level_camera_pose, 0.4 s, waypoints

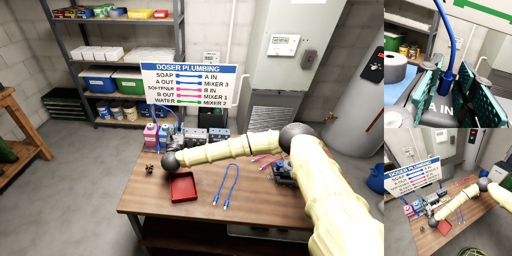R -68 610 750, 9 1 100, 100 0 -9, 24. Camera 733, 0 63 78, 100 0 0
R483652438509501600600500491024

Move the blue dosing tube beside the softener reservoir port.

R483652437509501600600501491030
